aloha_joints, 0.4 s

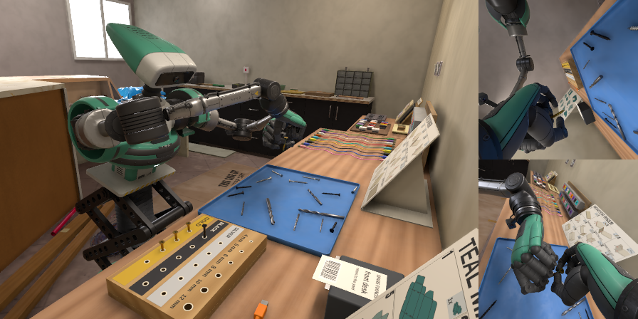R joints 121 18 -87 80 108 -57 6, 557 123 180, -8 17 -98, 50 86 10, 0, tips 17 36 106, 20 53 108, 7 44 67, -10 41 60, -21 41 53. L joints 56 60 -25 114 121 -54 -120, 551 121 167, 77 -54 -33, 58 82 0, 11, tips 18 -28 106, 18 -66 107, 6 -43 74, -10 -40 65, -21 -39 58. Torso joints 135. Base. Camera 862 -737 426, -46 83 -32, 87 49 4
[0.969, 1.048, -0.441, 1.991, 2.103, -0.939, -2.094, 0.12, 0.018, -0.028, 0.106, 0.018, -0.066, 0.107, 0.006, -0.043, 0.074, -0.010, -0.040, 0.065, -0.021, -0.039, 0.058, 2.110, 0.313, -1.511, 1.401, 1.879, -0.988, 0.104, 0.00, 0.017, 0.036, 0.106, 0.020, 0.053, 0.108, 0.007, 0.044, 0.067, -0.010, 0.041, 0.060, -0.021, 0.041, 0.053, 0.135, 0.000, 0.000, 0.000]

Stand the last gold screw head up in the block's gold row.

[0.916, 1.117, -0.381, 2.036, 2.150, -0.933, -2.079, 0.12, 0.017, -0.028, 0.106, 0.017, -0.066, 0.107, 0.006, -0.043, 0.074, -0.010, -0.040, 0.066, -0.021, -0.039, 0.060, 2.110, 0.383, -1.512, 1.447, 1.862, -0.994, 0.121, 0.00, 0.018, 0.038, 0.105, 0.020, 0.050, 0.106, 0.007, 0.044, 0.067, -0.010, 0.042, 0.059, -0.021, 0.041, 0.053, 0.135, 0.000, 0.000, 0.000]
